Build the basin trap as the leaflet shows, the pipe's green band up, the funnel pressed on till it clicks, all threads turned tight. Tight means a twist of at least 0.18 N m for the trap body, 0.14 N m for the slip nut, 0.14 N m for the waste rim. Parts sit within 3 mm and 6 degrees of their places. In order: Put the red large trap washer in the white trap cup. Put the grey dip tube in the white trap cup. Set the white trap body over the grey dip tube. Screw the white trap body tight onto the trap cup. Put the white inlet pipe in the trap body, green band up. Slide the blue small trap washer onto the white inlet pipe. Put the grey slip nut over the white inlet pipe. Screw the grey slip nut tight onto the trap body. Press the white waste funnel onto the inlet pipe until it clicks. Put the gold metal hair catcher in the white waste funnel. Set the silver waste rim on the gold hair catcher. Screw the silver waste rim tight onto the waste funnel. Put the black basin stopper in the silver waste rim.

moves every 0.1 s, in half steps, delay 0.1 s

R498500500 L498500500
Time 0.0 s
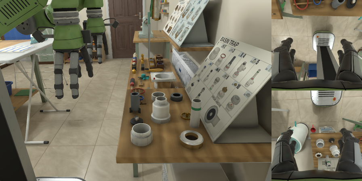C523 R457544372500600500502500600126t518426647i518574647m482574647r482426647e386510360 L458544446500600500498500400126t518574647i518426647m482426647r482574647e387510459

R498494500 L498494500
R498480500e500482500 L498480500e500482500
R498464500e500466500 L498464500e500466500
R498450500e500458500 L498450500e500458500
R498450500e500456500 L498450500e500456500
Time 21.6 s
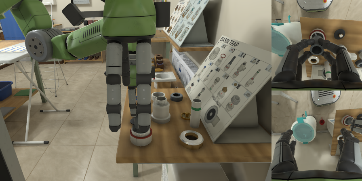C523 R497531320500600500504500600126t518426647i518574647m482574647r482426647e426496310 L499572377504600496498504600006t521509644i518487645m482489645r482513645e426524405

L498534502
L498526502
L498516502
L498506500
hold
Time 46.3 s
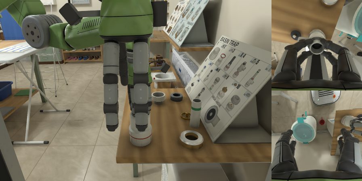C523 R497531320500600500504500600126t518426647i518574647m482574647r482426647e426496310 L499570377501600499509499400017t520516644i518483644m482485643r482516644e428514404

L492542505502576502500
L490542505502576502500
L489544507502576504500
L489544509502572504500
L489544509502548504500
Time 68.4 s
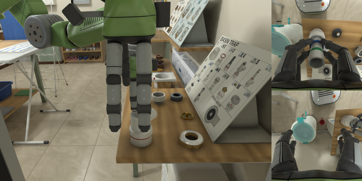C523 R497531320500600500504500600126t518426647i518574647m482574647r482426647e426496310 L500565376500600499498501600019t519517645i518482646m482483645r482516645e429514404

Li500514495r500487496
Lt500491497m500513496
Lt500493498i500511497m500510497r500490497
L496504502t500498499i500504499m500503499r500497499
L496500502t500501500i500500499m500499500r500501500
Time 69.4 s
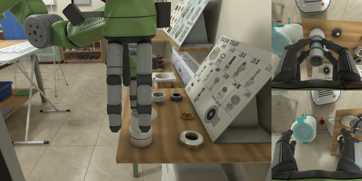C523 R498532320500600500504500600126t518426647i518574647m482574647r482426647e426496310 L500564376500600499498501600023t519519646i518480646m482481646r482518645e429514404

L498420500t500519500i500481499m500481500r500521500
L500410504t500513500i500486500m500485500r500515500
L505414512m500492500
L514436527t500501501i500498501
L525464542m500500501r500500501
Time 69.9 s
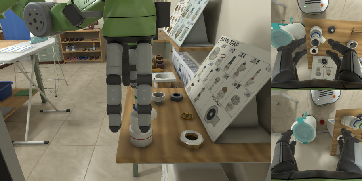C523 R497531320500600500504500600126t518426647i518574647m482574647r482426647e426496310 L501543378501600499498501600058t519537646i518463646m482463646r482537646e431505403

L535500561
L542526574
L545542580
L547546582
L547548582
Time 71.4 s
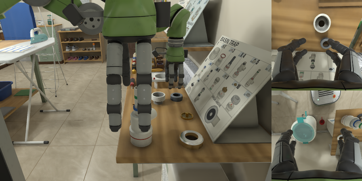C523 R498531320500600500504500600126t518426647i518574647m482574647r482426647e426496310 L535573440499600499498501600059t519537647i518463647m482463647r482537647e460507419

L530552549e546466528
L516544527
L505530510
L498518500
L500504498
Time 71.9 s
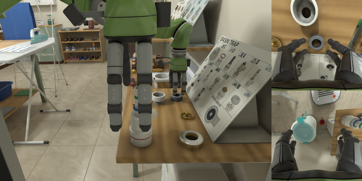C523 R498531320500600500504500600126t518426647i518574647m482574647r482426647e426496310 L540585449499600500498500600059t519537647i518463647m482463647r482537647e470501426

hold
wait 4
L498498498
hold
hold
hold
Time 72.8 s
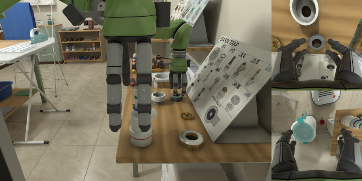C523 R497531320500600500504500600126t518426647i518574647m482574647r482426647e426496310 L541585449500600500498500600059t519537647i518463647m482463647r482537647e470501426

L498508498
L498518498
L498526500
L498530500t500497500i500503500m500503500r500497500
L498526500t500491500i500509500m500509500r500491500
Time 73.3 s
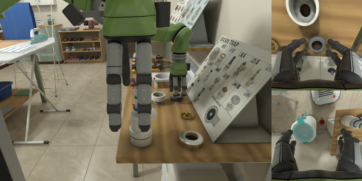C523 R498531320500600500504500600126t518426647i518574647m482574647r482426647e426496310 L541590449500600500498500600058t519537647i518463647m482463647r482537647e471501426

L498518498t500488500i500512500m500512500r500488500
Lt500496499i500506499m500506499r500494499
L498500500t500485496i500522494m500521494r500478494
Lt500474490i500536484m500536484r500464484
Lt500468486i500544477m500544477r500455476
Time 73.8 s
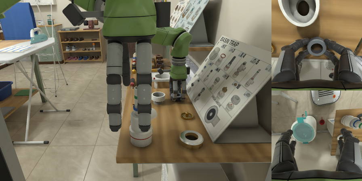C523 R498531320500600500504500600126t518426647i518574647m482574647r482426647e426496310 L541593449500600500498500600037t519527646i518473646m482474646r482527646e473500427

Lt499472487i500540480m500540480r500458479
Lt499475489i500536483m500535483r500463482
Lt498478491i500533486m500532486r500466485
Lt499480492i500531487m500530487r500468486
Lt499481493i500530488m500529488r500469487
Li500529489r500470488
L498496498t499482493m500528489
L496484496500498500500i500528489m500527489r500471488
L493470493500496500500r500471489
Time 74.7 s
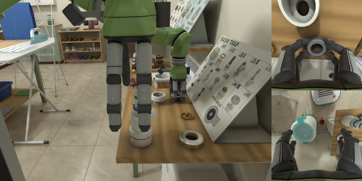C523 R498531320500600500504500600126t518426647i518574647m482574647r482426647e426496310 L541593449500600500498500600033t520524646i518474646m482476646r482525646e473500427

L484454479500486500500t499483494i500528490
L473444458500472500500
L461440439500464500500
L454442424500460500500i501527490m501525491r501472489
L451444420500456502500
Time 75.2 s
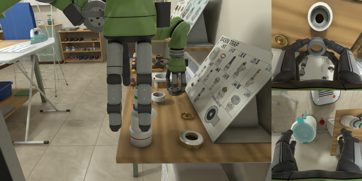C523 R498531320500600500504500600126t518426647i518574647m482574647r482426647e426496310 L536582441501600500480500598033t520524645i518474646m482477645r482526646e462506421

L451446420498456502500i501526490m501524491r501473489
L451446420498456502500t499484495i501526491m501524491r501473490
L451446420498456502500t499485495i501525491m501523491r501474490
L451446420498458502500i501525491m501522491r501474490
L451446420500458502500t499486495i501524492m501521492r501475491
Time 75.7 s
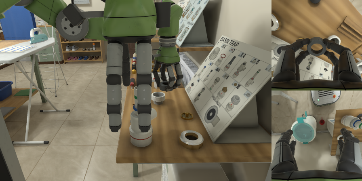C523 R498531320500600500504500600126t518426647i518574647m482574647r482426647e426496310 L524567420501600501444500583033t519523646i518474646m482477646r482525646e447510411

L449446419500456502500t499487495i501523492m501520492r501476491
L451446420498456502500i501523493m501520493r501477492
L451444420498456502500t499488496i501522492m501519493r501477492
L451446420498458502500i501523492m501520493r501477492
L451446420498458502500
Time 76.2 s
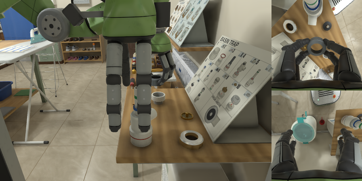C523 R497531320500600500504500600126t518426647i518574647m482574647r482426647e426496310 L513554401501600501419501559033t519523645i518474646m482477646r482525646e437509406

L452450424498460502500
L461458437500466502500
L470470451500474502500i501522492m501519493r501478492
L480490470498486502500
L489506485498494502500t500489497i501521493m501518494r501478493
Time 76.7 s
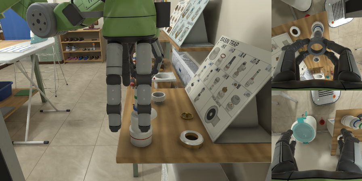C523 R497531320500600500504500600126t518426647i518574647m482574647r482426647e426496310 L502541381501600501403501526032t518522645i518474646m482477646r482526646e433506403

Lt500490497i501521493m501517494r501478493
L496502500i501521493m501517494r501479493
Lt499491497i501519494m501516494r501480493
Lt499492497i501518494m501515495r501481494
L498500500i501518495m501515495r501481494
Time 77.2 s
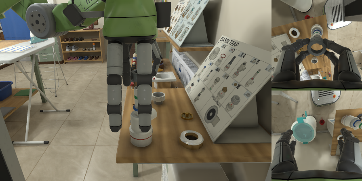C523 R498531320500600500504500600126t518426647i518574647m482574647r482426647e426496310 L500542379500600500403500523032t519523646i518474646m482477646r482526646e432506403

Li501519494m501516495r501480494
Lt500488496i501522492m501519493r501476491
Lt500486495i501524491m501522492r501474490
Lt499485495i501525491m501523491r501474490
Li501525491m501524491r501473490
Li501525491m501524491r501473490
hold
L498500500
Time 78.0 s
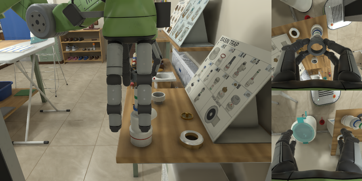C523 R498531320500600500504500600126t518426647i518574647m482574647r482426647e426496310 L500542379500600500403500523034t519525646i518474646m482476646r482525646e432507403

L497506494t499483494i501526491m501525491r501473490
L493516489502500500500
L493524487e494510499
L495528488e492508501
L495530494500500498500e490508503
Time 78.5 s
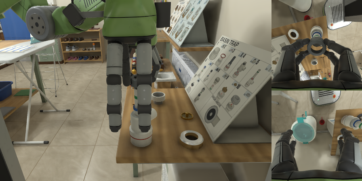C523 R498531320500600500504500600126t518426647i518574647m482574647r482426647e426496310 L500546377500600501403500523034t519525646i518474646m482476646r482525646e432508402

L496532500
L498530502i501525491m501524491r501474490
L498526500i501525491m501524491r501474490
L498534500i501525491m501524491r501474490
L498544500i501526491m501524491r501474490
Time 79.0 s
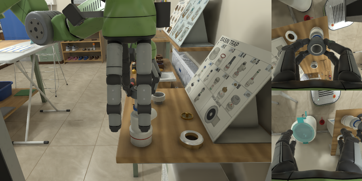C523 R498531320500600500504500600126t518426647i518574647m482574647r482426647e426496310 L500554376500600501403500523034t519525646i518474646m482476646r482525646e430511403

L498548500i501526491m501524491r501473490
L498542500i501526491m501524491r501474490
L498532502i501526491m501524491r501474490
L498520502i501525491m501524491r501474490
Li501525490m501524491r501474490
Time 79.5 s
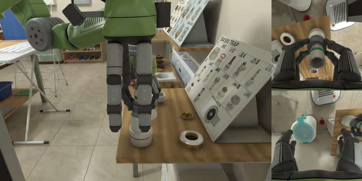C523 R498531320500600500504500600126t518426647i518574647m482574647r482426647e426496310 L500565376500600501403500523034t519525646i518474646m482476646r482525646e429516403

Li501525491m501524491r501474490
Li501526491m501524491r501474490
Li501526490m501525491r501474490
L498502500500504500500i501526490m501525491r501474490
L498506500500516500500i501526491m501524491r501474490
L496510500500534500500i502525491m502524491r501473490
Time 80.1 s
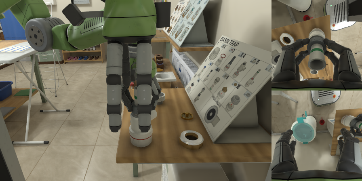C523 R498531320500600500504500600126t518426647i518574647m482574647r482426647e426496310 L500566376501600501403500525034t519525646i518474646m482476646r482525646e429516404

L496510502500568500500i502526491m502525491r502473490
L496510502500596500500i502526490m502525491r502473490
L496510500502610500500i502526490m502525490r502473489
L496510500502614500500i502526490m502525490r502473489
L496510502500616502500i502526490m502526490r502473489
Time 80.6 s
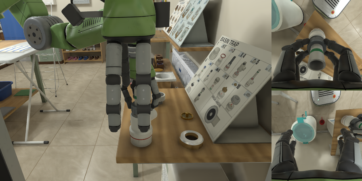C523 R497531320500600500504500600126t518426647i518574647m482574647r482426647e426496310 L500566376502600501446501584034t519525646i518475646m482476646r482525646e428515404

L496510502500614502500t499482494i502527490m502526490r502471489
Re500502500 L496510502502614500500t499481493i502528489m502527489r502471488e496484502
L494510501502614500500i502529489m502528489r502471488
L494510501500614500500i502528489m502527489r502471488
L496510502500614502500i502528489m502527489r502471488
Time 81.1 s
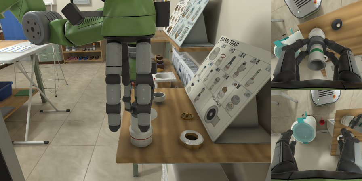C523 R497531320500600500504500600126t518426647i518574647m482574647r482426647e426496310 L500566376502600499544500590034t519525646i518475646m482476646r482525646e428511404

L496510502500614502500i502528489m502527489r502470488
L494510503500614500500i502529489m502528489r502470488
L494510503500614500500i502529489m502528489r502470488
L496510502502614500500i502529489m502528489r502470488
L496510504502614500500i502529489m502528489r502470488
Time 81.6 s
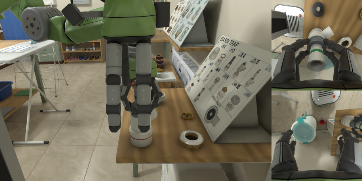C523 R497531319500600500504500600126t518426647i518574647m482574647r482426647e426496310 L500566376500600498600500508034t519525646i518475646m482476646r482525646e428509404

L496510504500616500500i502529489m502528489r502470488
L496510504500614500500i502529489m502527489r502470488
L496510504500614500500i502529489m502528489r502470488
L496510504502614500500i502529489m502527490r502470488
L498510502502614500500i502529489m502527490r502470488
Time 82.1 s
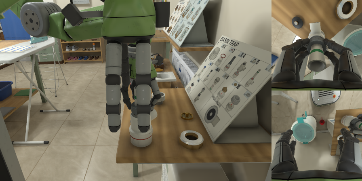C523 R497531319500600500504500600126t518426647i518574647m482574647r482426647e426496310 L500566376500600499558500418034t519525646i518475646m482476646r482525646e428506404

L498510502500614502500i502529489m502528490r502470488
L498510504500614502500i502529488m502528489r502470488
L498510502500616500500i502529489m502528489r502470488
L498510502502610500500i502529489m502527489r502470488
L498508502502588500500i502529489m502528489r502470488
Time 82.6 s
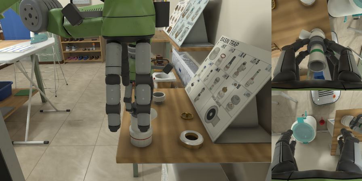C523 R497531320500600500504500600126t518426647i518574647m482574647r482426647e426496310 L500566376500600501460500409034t519524646i518475646m482476646r482525646e429502404

L498506502500562500500t499485495i502522492m502521493r502477492
L498502502500534502500t500495498i501508498m501508498r501492498
L498500502t500501500i500499500m500499500r500501500
Lt500501500m500499500r500501500
Lt500501500i500499500m500499500r500501500
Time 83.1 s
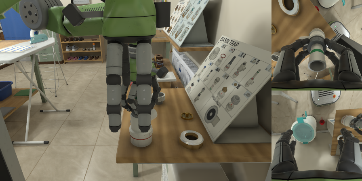C523 R498531320500600500504500600126t518426647i518574647m482574647r482426647e426496310 L500566376499600501428500431038t520526646i518473646m482474646r482527646e429501404

Lt500502500i500498500m500498500r500501500
L498498502500492498500t499506500i500495500m500494500r500505500
L498498502500454498500t499507500i500493500m500492500r500507500
L498498500500414500500i500495500m500495500r500505500
L498498500500392500500t500502501i500498501
L498500500500388500500t500500501m500499501
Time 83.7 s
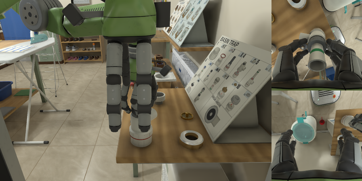C523 R497531320500600500504500600126t518426647i518574647m482574647r482426647e426496310 L500566376499600501454501411052t519534646i518466646m482467646r482533646e428502404

L498500500500388500500
L498498500500388500500
L498498502500388500500
L498500502500388500500
L498500500500388498500
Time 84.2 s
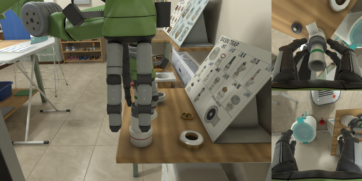C523 R498531320500600500504500600126t518426647i518574647m482574647r482426647e426496310 L500566376498600500552501415052t519534647i518466647m482466647r482534646e429506404

L496500500500388500500
L496498500500388500500
L498498500500388500500
L498500500500388500500
L498500500500388500500
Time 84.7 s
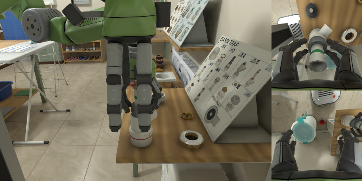C523 R498531320500600500504500600126t518426647i518574647m482574647r482426647e426496310 L499566376500600499600500501052t519534647i518466647m482466647r482534646e428510404

L498500500500388500500
L498498500500388500500
L498500500500388500500
L498500500500388500500
L498498500500388500500
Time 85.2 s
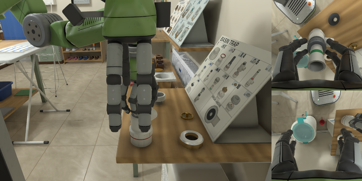C523 R498531320500600500504500600126t518426647i518574647m482574647r482426647e426496310 L499566376501600499560500580052t519534647i518466647m482466647r482534646e428513404

L498498500500388500500
L498500500500388500500
L498500500500388500500
L498500500498388500500
L500500502500388500500
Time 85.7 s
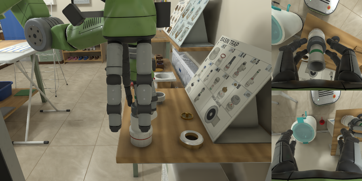C523 R498531320500600500504500600126t518426647i518574647m482574647r482426647e426496310 L500566376501600501453500588052t519534647i518466647m482466647r482534646e428516404

L500498502500388500500
L498498500500388500500t500497500i500503500m500503500r500498501
L498500500500386500500t500495500i500506500m500505500r500492501
L498498502500394498500t500495500m500505500r500490501
L498500502500434500500t500494500i500506500m500506500r500495500
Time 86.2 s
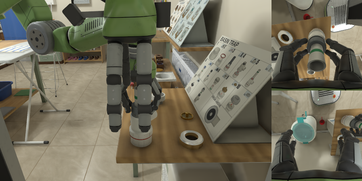C523 R498531320500600500504500600126t518426647i518574647m482574647r482426647e426496310 L500566376500600501400500505047t519531647i518468647m482468647r482532647e430519403

L498500500500476500500t500494500i500506500m500506500
Lt500495498i500509498m500508498r500490497
Lt500484494i500525491m500522492r500474490
Lt499481493i500529489m500526490r500470489
L498500502t499483494i500527490m500523491r500473490
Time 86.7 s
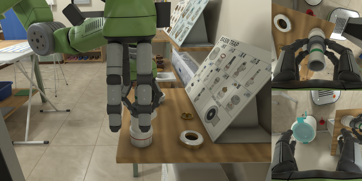C523 R498531320500600500504500600126t518426647i518574647m482574647r482426647e426496310 L500566376500600501403500476037t519526646i518472647m482475646r482525646e430519403

Lm500522492
Lt499484495r500475491
Lt499485495i500526491m500521493r500476491
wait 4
L498500502
hold
hold
L498504502500514500500
L498508502500536500500
L496508502500568500500
